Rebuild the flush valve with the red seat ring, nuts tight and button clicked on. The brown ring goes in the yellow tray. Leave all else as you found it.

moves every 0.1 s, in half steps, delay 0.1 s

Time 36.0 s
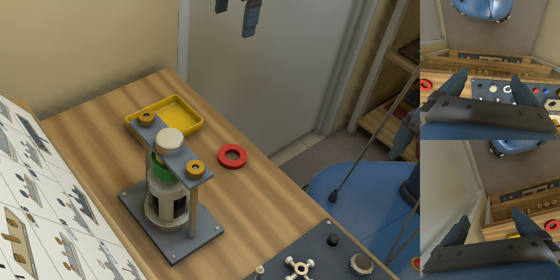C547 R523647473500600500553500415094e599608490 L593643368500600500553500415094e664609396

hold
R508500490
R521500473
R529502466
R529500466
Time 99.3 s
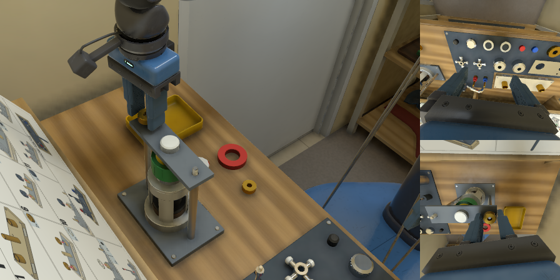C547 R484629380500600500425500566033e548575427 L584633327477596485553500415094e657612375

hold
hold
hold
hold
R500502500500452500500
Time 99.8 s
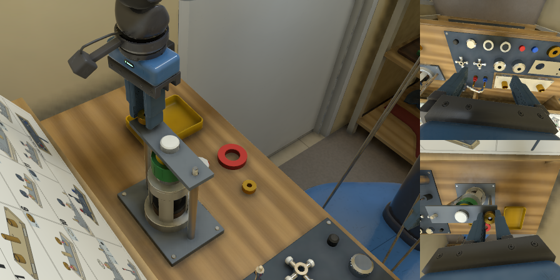C547 R484629380500600500425500566024e548575427 L584633327477596485553500415094e657612375

R500502500500406500500
R500502500498394501500
R500502500498392501500
R498502501500392500500
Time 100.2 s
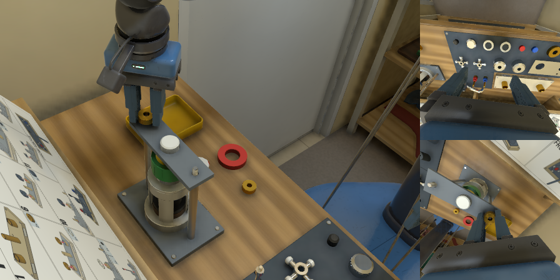C547 R484629380500600500400500506024e548575427 L584633327477596485553500415094e657612375

R498502501500392500500
R500502500500390500500
R500502500500390500500
R500502500500390500500
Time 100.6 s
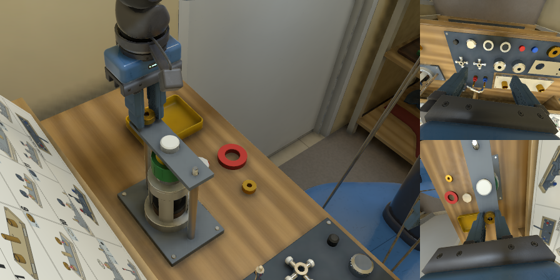C547 R484629380500600500429500430024e548575428 L584633327477596485553500415094e657612375

R500502500500392500500
R500502500500392500500
R500502500500390500500
R500502500500390500500
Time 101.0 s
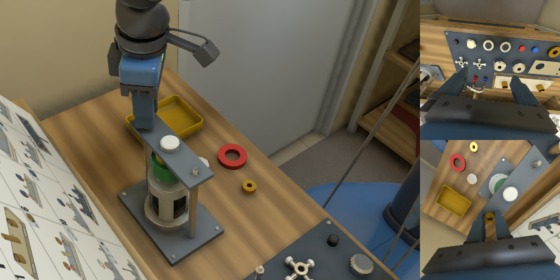C547 R484629380500600500504500400024e548575427 L584633327477596485553500415094e657612375

R500502500500392500500
R500502500500392500500
R500502500500392500500
R500502500500390500500
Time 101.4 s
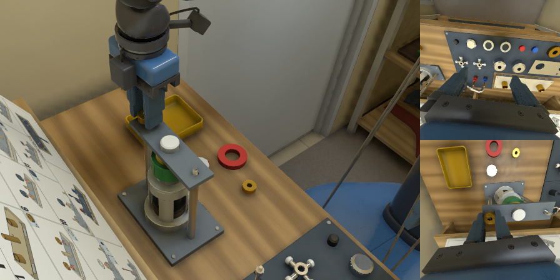C547 R484629380500600500577500436024e548575427 L584633327477596485553500415094e657612375

R500502500500390500500
R500502500500392500500
R500502500500392500500
R500502500500392500500
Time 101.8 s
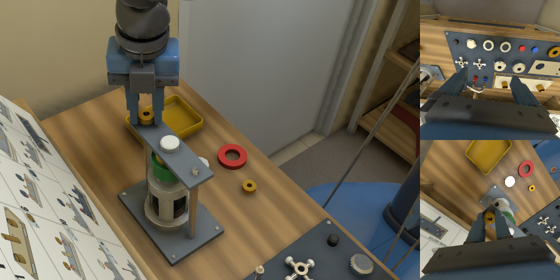C547 R484629380500600500599500515024e548575427 L584633327477596485553500415094e657612375

R500502500500390500500
R500504500500390500500
R500504500500392500500
R500504500500392500500
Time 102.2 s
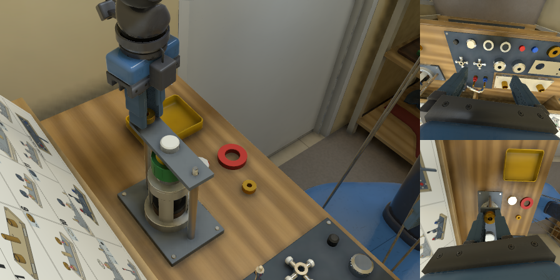C547 R484629380500600500555500583024e548575428 L584633327477596485553500415094e657612375

R500504500500390500500
R500504500500390500500
R500504500500400500510
R500504500500438500509
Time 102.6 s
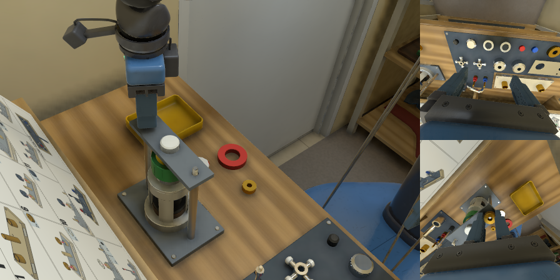C547 R484629380500600500476500597024e548575428 L584633327477596485553500415094e657612375

R500504500500478500500
hold
hold
hold
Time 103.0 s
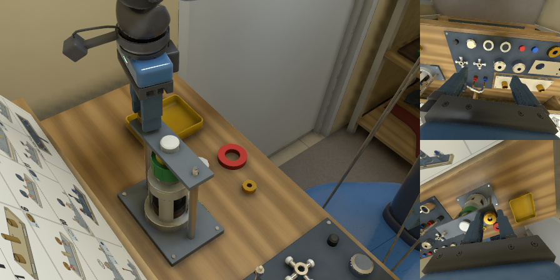C547 R484630380500600500458500591033e548575428 L584633327477596485553500415094e657612375

R500498500500508500500
R501498502500548500500
R501500502500588500500
R500502500500604500500
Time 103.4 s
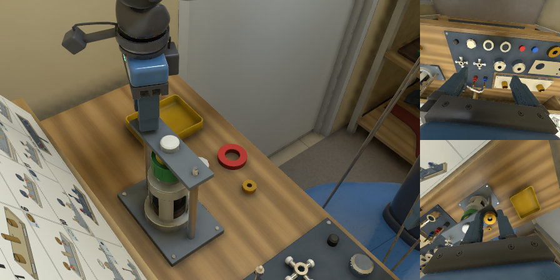C547 R484629380500600500482500598033e548575428 L584633327477596485553500415094e657612375

R500500500500608500500
R500500500500610500500
R500502500500610500500
R500500500500608500500
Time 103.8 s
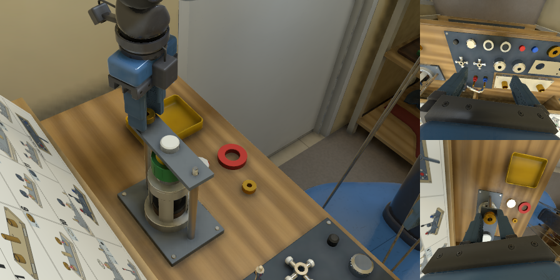C547 R484630380500600500561500579033e548575428 L584633327477596485553500415094e657612375

R500500500500608500500
R500500500500608500500
R500500500500608500500
R500500500500610500500
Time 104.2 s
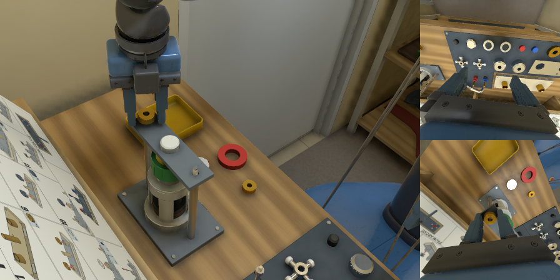C547 R484629380500600500600500508033e548575428 L584633327477596485553500415094e657612375

R500500500500608500500
R501500502500608500500
R501502502500608500500
R500502500500610500500
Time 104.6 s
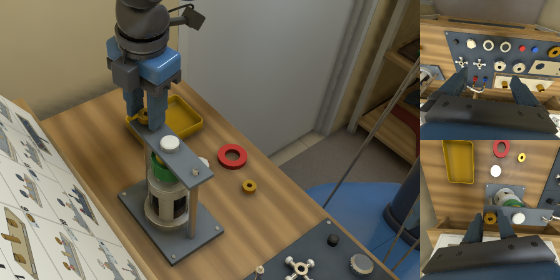C547 R484629380500600500573500431033e548575428 L584633327477596485553500415094e657612375

R500500500500610500500
R500500500500608500500
R500500500500608500500
R500500500498608501500
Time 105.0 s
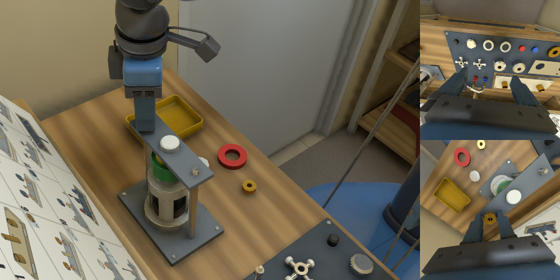C547 R484629380500600500498500400033e548575427 L584633327477596485553500415094e657612375

R501500502498608501500
R501502502500608500500
R500500500500610500500
R502500499500610500500
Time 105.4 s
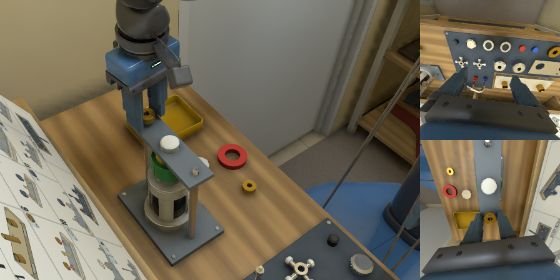C547 R484629380500600500424500435033e548575428 L584633327477596485553500415094e657612375

R502500499500608500500
R500502500500608500500
R500500500500608500500
R501500502500608500500
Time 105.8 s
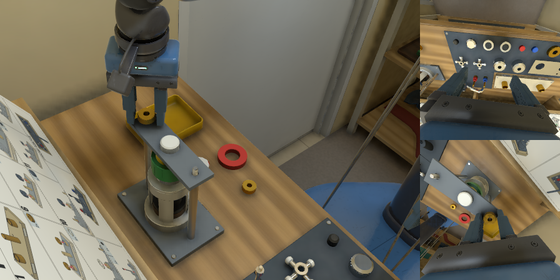C547 R484630380500600500401500513033e548575427 L584633327477596485553500415094e657612375

R500500500500602500500
R500502500500562500500
R500500500500520500500
hold
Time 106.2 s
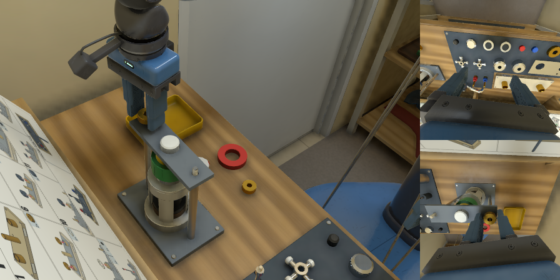C547 R484629380500600500425500566033e548574427 L584633327477596485553500415094e657612375

R500500500500500500481
hold
hold
hold
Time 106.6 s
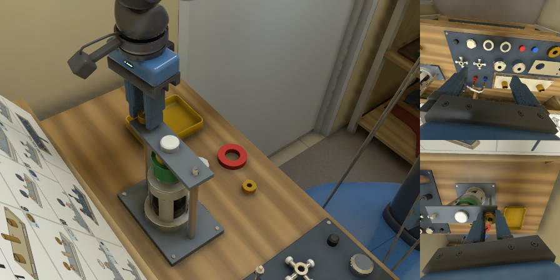C547 R484629380501600500425500566024e548574427 L584633327477596485553500415094e657612375

hold
hold
R501500502498454501500
R501500502498406501500
R501500502500392500500
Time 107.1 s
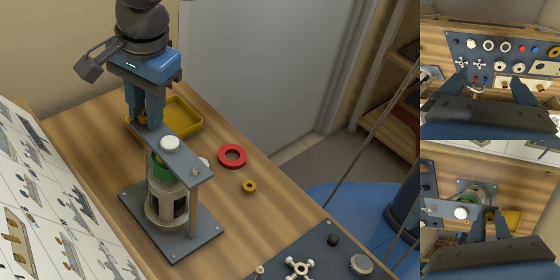C547 R484629380500600500411500546024e548575428 L584633327477596485553500415094e657612375

R501500502500392500500
R499502503500392500500
R499502503500392500500
R498502501501392502500
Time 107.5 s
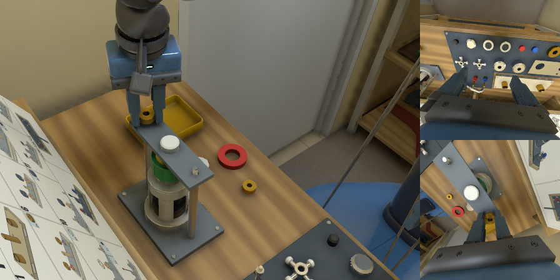C547 R484629380500600500406500465024e548575428 L584633327477596485553500416094e657612375

R498502501501390502500
R498502501500390500500
R498502501500392500500
R498502501500392500500
